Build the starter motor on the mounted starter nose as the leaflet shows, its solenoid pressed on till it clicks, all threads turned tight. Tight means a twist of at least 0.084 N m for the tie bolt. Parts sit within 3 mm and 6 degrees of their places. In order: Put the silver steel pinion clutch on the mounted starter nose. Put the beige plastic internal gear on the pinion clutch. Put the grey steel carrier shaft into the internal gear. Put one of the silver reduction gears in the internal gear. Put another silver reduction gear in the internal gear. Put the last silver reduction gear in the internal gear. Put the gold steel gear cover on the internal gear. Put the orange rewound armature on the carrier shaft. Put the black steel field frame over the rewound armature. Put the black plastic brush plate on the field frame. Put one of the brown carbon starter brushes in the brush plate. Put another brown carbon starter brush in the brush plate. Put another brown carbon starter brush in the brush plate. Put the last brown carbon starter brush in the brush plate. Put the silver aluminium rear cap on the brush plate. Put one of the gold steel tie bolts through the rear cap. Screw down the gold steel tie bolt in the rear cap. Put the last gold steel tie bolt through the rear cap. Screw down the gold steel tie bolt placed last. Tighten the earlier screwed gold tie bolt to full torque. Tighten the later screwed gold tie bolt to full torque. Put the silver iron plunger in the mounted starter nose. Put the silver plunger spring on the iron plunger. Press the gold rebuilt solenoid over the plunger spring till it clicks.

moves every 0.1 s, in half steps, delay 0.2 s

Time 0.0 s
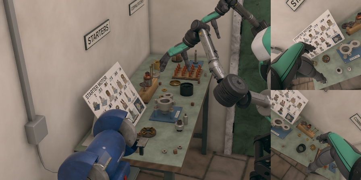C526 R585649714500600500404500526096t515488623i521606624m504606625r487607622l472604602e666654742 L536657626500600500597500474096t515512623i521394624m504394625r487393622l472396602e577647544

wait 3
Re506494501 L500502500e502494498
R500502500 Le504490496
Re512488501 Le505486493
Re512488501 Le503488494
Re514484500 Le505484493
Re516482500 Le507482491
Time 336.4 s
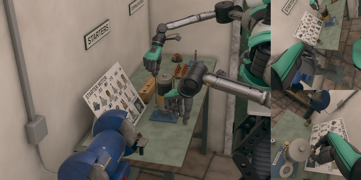C526 R514679666501600500448501414004t515533624i516560625m507544574r490540566l479539560e604615701 L531654513501600500538500408024t515473624i523433625m506434625r490459566l479461560e612620456

Rt500499500i501495500
R502500500500502500500t501505499i501496499
R502500500500506500500t502516495i503486494m500500498r500500497l500500498
R500500502500512500500t503526490i504477489m500500497
R500500502500522500500t503528488i504475487m500500497r500500497l501500497
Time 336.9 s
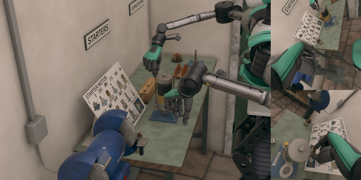C526 R514679666501600500447501415000t515535624i516556625m507544573r490540566l479539559e604615701 L530654513501600500538500408024t515473624i523433625m506434625r490459566l479461560e612620456

R502500500500530500500t503528488i504474487m500500497r500500497l501501497
R502498500500534500500m500500497r500500497
R500498500500536500500t505527488m500500497r500500497l501500498
R500498500500536502500m500500497r500500497l500500498
R500500502500536502500
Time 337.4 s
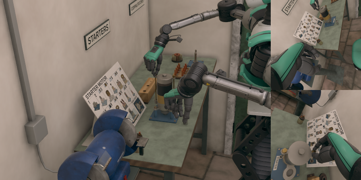C526 R514679666501600500426501433000t512537624i517556625m507544568r490540561l479540555e609613703 L531654513501600500538500408024t515473624i523433625m506434625r490459566l479461560e612620456

R498500502500536500500t508527488m500500497r500501497l500500498e508480503
R498498502500534500500 Le500502500
R498498500500534500500m500500497r500501498l500501498
R498500502500534500500e504484500
R498500502500528500500
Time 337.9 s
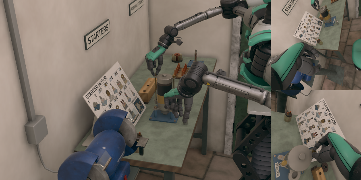C526 R514679666500600500409500459000t512537624i517556625m507544565r490541557l479540552e612609704 L531654513501600500538500408024t515473624i523433625m506434625r490459566l479461560e612621456

R498500502500518500500t510527488m500501499r500501499l500501499
R500500502500510500500
Rt512527488r499501499
hold
hold
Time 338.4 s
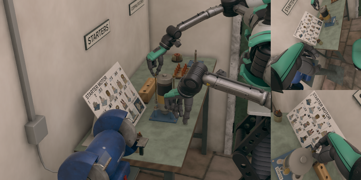C526 R514679666500600500404500473000t511537624i517556625m507545563r490542556l478541551e612607704 L531654513501600500538500408024t515473624i523433625m506434625r490459566l479461560e612621456

R500500502500506500500
R500500502500514500500
R500500502500526498500t513527488r500501500
R500500500500536498500
R500500500500540500500
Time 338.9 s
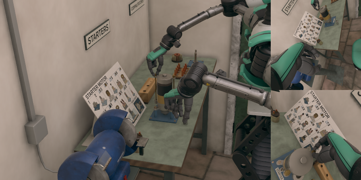C526 R514679667501600500401501483000t514537624i517556625m507545563r490542556l478542551e612607703 L531654513501600500538500408024t515473624i523433625m506434625r490459566l479461560e612621456

R500500498500540500500
R500500498500540500500
R500500498500538500500e481494492
R500500498500530500500
R500500498500520500500
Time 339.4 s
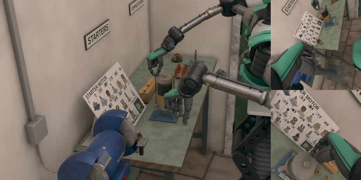C526 R514679667501600500402500519000t517536624i517556625m507545563r490543556l478542551e609606702 L531654513501600500538500408024t515473624i523433625m506434625r490459566l479461560e612620456

R500500498500510500500
hold
hold
Rt504521492i503481492
Rt502507498i501493498
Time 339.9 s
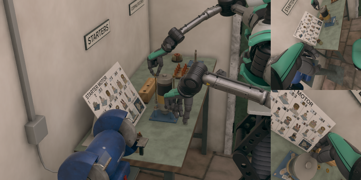C526 R514679667501600500404500528000t518536624i517556625m507545563r490543556l478542551e608606702 L531654513501600500538500408024t515473624i523433625m506434625r490459566l479461560e612620456

Rt500499500i500501500
Rt500499500
Rt501498500i500501500
Rt501498500i500502500
Rt500494500i499505500m500500502r500499501l500499501
Rt499493500i499506500r500500503
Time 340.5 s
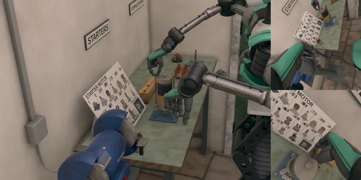C526 R514679667501600500404500528003t517534624i517559626m507545563r490543556l478542551e608606702 L531654513501600500538500408024t515473624i523433625m506434625r490459566l479461560e612620456

Rt498493500m500499507r500499504l501498505
Rt498495500m500499504r500498507l501499504
Rt497497500i499501500m499499507
Rt498499500m499500505r500499504l500501503
Rm500500505r500500502l500500503
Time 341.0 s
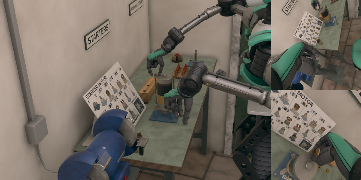C526 R514679667501600500404500528013t516527624i516565626m507544569r490540563l478540555e608606702 L530654513501600500538500408024t515473624i523433625m506434625r490459566l479461560e612620456

Rt499500500m500500502r500500502
Rt499501500m500500501
Rt500502500i501496500m500500501l501499502
R500500500500504500500t500505500i500494500
R500500500500508500500i501494500
Rt500505500i500494500
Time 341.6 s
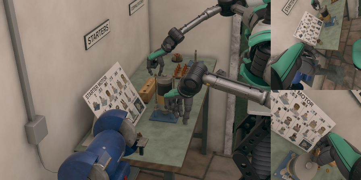C526 R514679667501600500404501529011t515527624i515563626m506543574r490540566l479539559e607606702 L531654513501600500538500408024t515473624i523433625m506434625r490459566l479461560e612620456

R500500500500502502500t501504500i501494500
Rt501504500i501494500
R500500500500502500500t500504500i500499499
Rt500505500
Rt500506498i501490497m500500499l500500499
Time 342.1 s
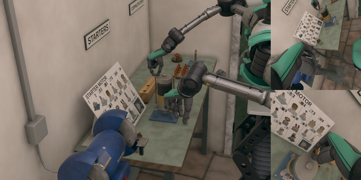C526 R514679667500600500405500532002t515533624i516557627m506543574r490540566l479539560e607606702 L530654513501600500538500408024t515473624i523433625m506434625r490459566l479461560e612620456

R500502500500504500500t502516494i504479492m500500497r500500498l500501498
R500502500500512500500t503524489i506469486r500500497l501500497
R502500500500522500500t503527488i505469484m500500497l501500497
R502500498500528500500i503470485m500500497r500500497l501501497
R502500498500532500500t505526489m500500497r500500497l501500497
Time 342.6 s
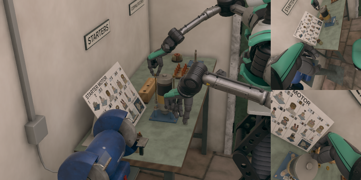C526 R514679667500600500408500538000t514535624i518555626m506543572r490540564l479539557e606606701 L530654513501600500538500408024t515473624i523433625m506434625r490459566l479461560e612620456

R502500500500534500500m500500497l500500498e472494485
R502500500500534500500t508526488m500500497r500500497l500500498
R502500500500534498500
R502500500500534498500t510527488i505472485m500500497r500501497l500501498
R504500500500532500500
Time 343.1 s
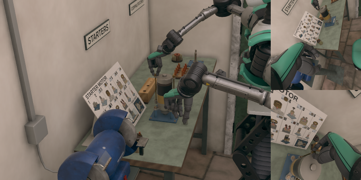C526 R513679667499600500423499564000t511535624i517554626m507544567r490540560l479540554e599605698 L530654513501600500538500408024t515473624i523433625m506434625r490459566l479461560e612620456

R504500500500526500500
R504500500500518498500i505472486m500501498r500501499l500501499
hold
R504500500
Rt510527488m500501499r499501499l500501499
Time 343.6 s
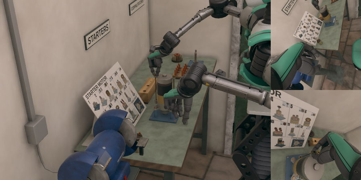C526 R513679667500600500439500579000t512535624i517554626m507544564r490541557l478541552e595606695 L530654513501600500538500408024t515473624i523433625m506434625r490459566l479461560e612620456

hold
R504500500500502500500
R504500500500508500500t511527488r500501499
R504500500500514500500e487492489
R502500500500524498500
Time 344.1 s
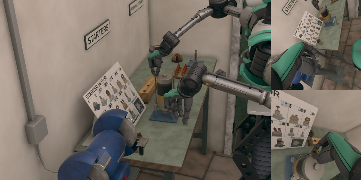C526 R514679667499600501440499580000t512535624i517554626m507545563r490542556l478542551e595606695 L530654513501600500538500408024t515473624i523433625m506434625r490459566l479461560e612620456

R502500498500534498500
R502500498500540500500
R502500498500540500500
R502500498500532500500
R502500498500520498500
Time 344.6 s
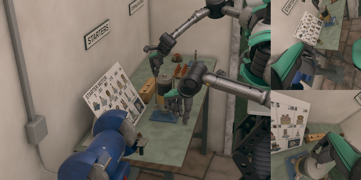C526 R514679667499600501465499593000t514535624i517554626m507545563r490543556l478542551e589606690 L530654513501600500538500408024t515473624i523433625m506434625r490459566l479461560e612620456

R502500498500510498500
hold
hold
R500500498500506500500
R500500498498514500500
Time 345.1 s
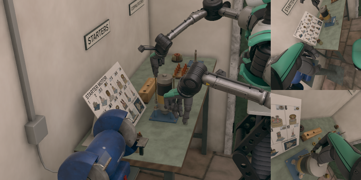C526 R514679667500600501477499597000t515535624i517554626m507545563r490543556l478542551e587606689 L530654513501600500538500408024t515473624i523433625m506434625r490459566l479461560e612620456

R500500498498524500500
R500500498500532500500
R500500498500536500500e478504480
R500500498500538500500
R500500498500538500500
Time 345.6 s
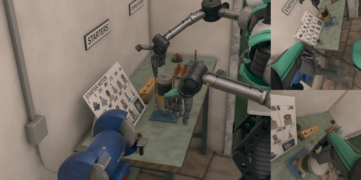C526 R514679667500600501497499600000t514535624i517554626m507545563r490543556l478542551e583608685 L531654513501600500538500408024t515473624i523433625m506434625r490459566l479461560e612620456

R500500498500536500500t510528488i505472486
R500500498500528500500
R500500498500518500500
R500500498498510500500
hold
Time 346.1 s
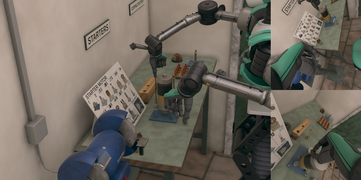C526 R514679667500600502526498596000t514535624i517554626m507545563r490543556l478542551e579610681 L530654513501600500538500408024t515473624i523433625m506434625r490459566l479461560e612620456

hold
R500500498500506500500t511528488
R500500498500512500500
R500500498500522500500
R500500498500530500500e488500483
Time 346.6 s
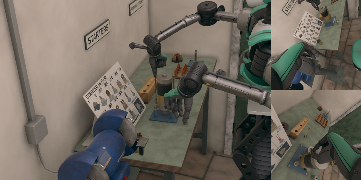C526 R514679667500600501532499595000t514535624i517554626m507545563r490543556l478542551e578611680 L531654513501600500538500408024t515473624i523433625m506434625r490459566l479461560e612620456

R498500498500534500500
R498500498500534500500e486490477
R500500498498536500500e486486477
R500500498498534500500e484492478
R498500498500526500500e492490483
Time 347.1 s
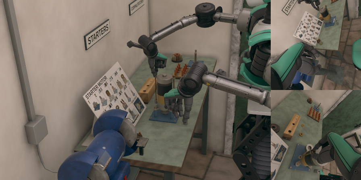C526 R514679667500600502556499583000t514535624i517554626m507545563r490543556l478542551e574610675 L531654513501600500538500408024t515473624i523433625m506434625r490459566l479461560e612621456

R500500500500518500500t512528487
R500500500500510500500
hold
hold
R498500500498508502500
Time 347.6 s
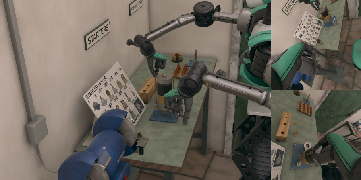C526 R514679667501600502570498571000t514535624i517554626m507545563r490543556l478542551e573609672 L531654513501600500538500408024t515473624i523433625m506434625r490459566l479461560e612621456

R498500500498516502500
R498500500500526500500e490496483
R498500500500534500500
R498500498500538500500
R498500500500538500500e492506483
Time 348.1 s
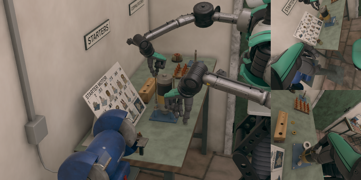C526 R514679667500600501579499561000t514535624i517554626m507545563r490543556l478542551e571609670 L531654513500600500538500408024t515473624i523433625m506434625r490459566l479461560e612621456

R500502500500530500500
R498500500500522500500e494492485
hold
hold
hold
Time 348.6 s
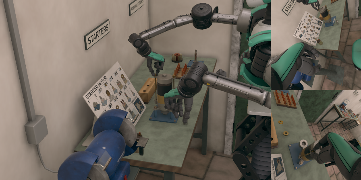C526 R514679666501600502592499539000t517535624i517555626m507545563r490543556l478542551e569609666 L531654513500600500538500408024t515473624i523433625m506434625r490459566l479461560e612621456

hold
hold
hold
R498500502500496502500t504517494i503483493
R494500497498492502500t492488505i500499500
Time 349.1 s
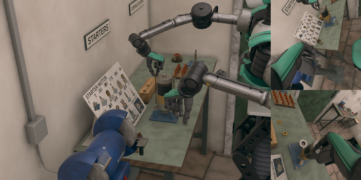C526 R515679667501600502592499538000t525541622i516554626m507545563r490543556l478542551e570609666 L531654513500600500538500408024t515473624i523433625m506434625r490459566l479461560e612621456

R494500497500488500500t491483506i500504501
R494500497500484500500t492484505i499504501
R496500496498474500500t493485504i500503500
R497502494498462500500t493485504i499503500
R500500496500442500500t494489501i499507498m500499503r500499502l500499502e512472515
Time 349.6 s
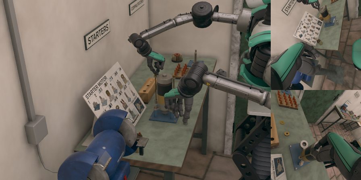C526 R514679667500600501588499547000t524541622i517556627m507545563r490543556l478542551e570607667 L530654513501600500538500408024t515473624i523433625m506434625r490459566l479461560e612621456

R502500498500424500500t496495501i499506498r500499504l500499503
R502498500500410500500t497499500i499506498m500499507r500497505l501498506e526458531
R502502502500404500500t498503500i499501500m500499504r500499506l501499503
R500500502500400500500t499503500
R498498502500400500500i500498501m500499504r500500504l500500502e550480557
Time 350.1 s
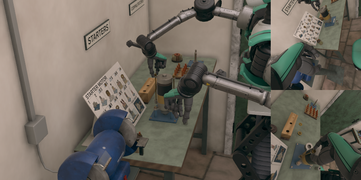C526 R514679666500600501543499590010t516529624i515564624m507544568r490540560l478540555e576599674 L531654512501600500538500408024t515473624i523433625m506434625r490459566l479461560e612620456

R500498500500400500500i500498500m500499504r500500502
R500498500500400500500r500500502e568504569
R500500500500400500500i500499500m500500502l500500502
R500500500500400500500r500500501e580526568
R500500500498400500500m499501501
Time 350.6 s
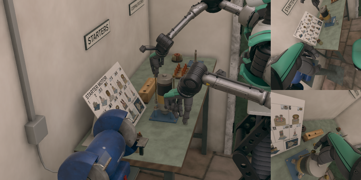C526 R514679667500600501454499589006t515531624i515563625m507542573r490540565l478540557e592597690 L530654513501600500538500408024t515473624i523433625m506434625r490459566l479461560e612620456

R500500502498402500500m499501501l501499501
R500500502498404502500e569526539
R500500502498408502500
R500500504498416500500
R498500502498424500500
